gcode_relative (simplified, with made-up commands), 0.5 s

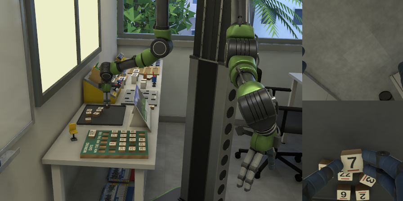R 195 -523 69, 0 -1 -100, 52 85 -1, 25, tips 0 -22 145, 12 21 146, -12 21 146. L 442 593 234, 0 0 -100, -100 0 0, 126, tips 0 75 145, 12 -74 147, -12 -74 147. Base. Camera 1198 956 720, -64 -69 -33, -74 67 3

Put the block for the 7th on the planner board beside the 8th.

T1 G91 G1 X56.6 Y89.9 Z8.5 A0.2 B-0.3 C-40.7 S10.3
T1 M100 (index) 0.0 -1.0 0.0
T1 M100 (middle) 0.0 -1.7 0.5
